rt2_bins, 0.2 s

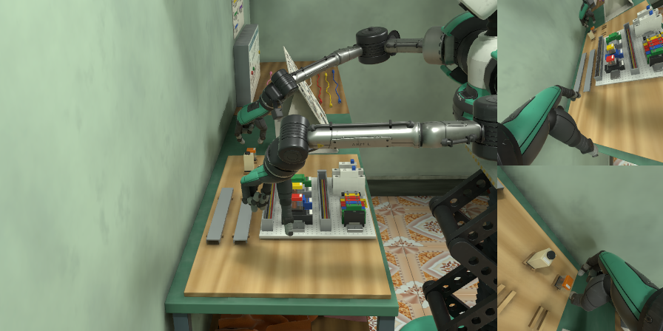R 657 -248 84, 1 -38 -93, 100 0 1, 23, tips 15 21 124, 15 73 126, 6 43 74, -10 40 66, -21 39 59. L 562 378 150, 1 -1 -100, -54 84 -1, 96, tips 15 12 123, 24 -104 125, 6 -106 125, -10 -40 66, -21 -39 60. Base. Camera 501 1376 664, 10 -92 -38, -100 -8 -5

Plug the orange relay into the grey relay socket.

0 128 128 127 128 128 128 196 128 128 128 128 128 128 128 128 128 128 128 128 128 128 128 128 128 128 128 128 128 0 128 128 128 128 128 128 128 128 128 128 128 128 128 128 128 128 128 128
